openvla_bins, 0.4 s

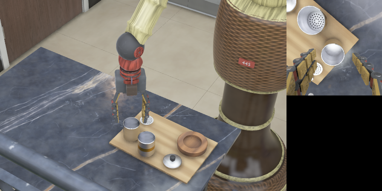R -42 67 1557, -2 75 66, -99 7 -11, 78. Camera 1167, 2 -76 -65

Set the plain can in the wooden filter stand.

130 137 138 128 128 128 133
